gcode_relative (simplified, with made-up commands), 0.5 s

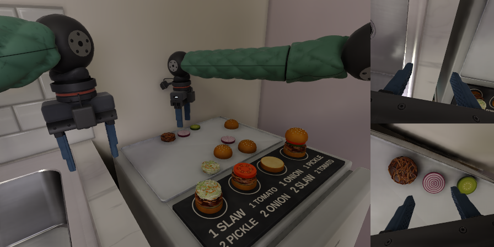R 956 -84 67, -1 0 -100, 69 -72 0, 67. L 693 227 139, 0 0 -100, 15 -99 0, 69. Base. Camera 304 191 337, 85 -37 -37, -41 -91 -5

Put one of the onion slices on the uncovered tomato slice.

T1 G91 G1 X6.1 Y1.3 Z-7.2 A0.1 B0.0 C0.5 S66.9
T2 G91 G1 X2.1 Y3.6 Z-2.6 A-0.2 B0.1 C1.3 S69.2
